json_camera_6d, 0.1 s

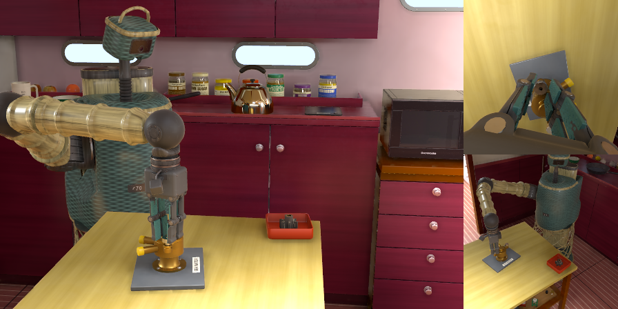R -143 170 1333, 0 97 24, -89 -11 44, 27. Base. Camera 610, 0 -97 -24
{"arm": {"position": [-0.143, 0.170, 1.333], "rotation": [-0.453, 0.219, -0.864, -0.891, -0.109, 0.440], "gripper": 0.027}, "base": [0.000, 0.000, 0.000]}

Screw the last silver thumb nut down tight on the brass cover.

{"arm": {"position": [-0.144, 0.173, 1.333], "rotation": [-0.014, 0.246, -0.969, -1.000, -0.002, 0.014], "gripper": 0.027}, "base": [0.000, 0.000, 0.000]}
